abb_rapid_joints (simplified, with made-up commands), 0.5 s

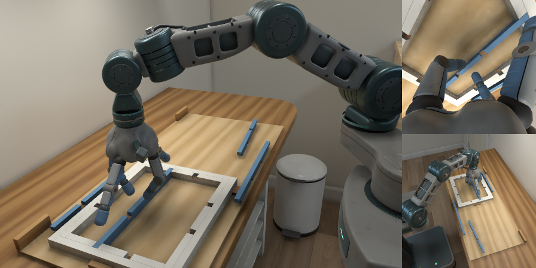R joints 64 -92 52 56 -1 71 33, 586 92 59, 0 0 -100, 100 -8 0, 24, tips 0 -21 157, 124 0 138, 0 22 158, -124 0 138. Torso joints 536. Camera 245 628 481, 31 -85 -43, -95 -32 -3
MoveAbsJ [63.7,-91.5,52.5,56.5,-0.5,71.0,32.9], v10, fine, tool0;
g_MoveTo 24.1;
Set_thumb [0.0,-21.3,157.2];
Set_index [123.9,0.0,138.1];
Set_middle [0.0,21.8,157.6];
Set_ring [-123.7,0.0,138.5];
Set_torso [536.3];

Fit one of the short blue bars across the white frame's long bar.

MoveAbsJ [46.9,-70.8,57.7,43.6,-0.9,78.6,29.3], v200, fine, tool0;
g_MoveTo 2.2;
Set_thumb [0.0,-16.8,155.6];
Set_index [123.2,0.0,138.9];
Set_middle [0.0,12.6,154.2];
Set_ring [-123.9,0.0,138.2];
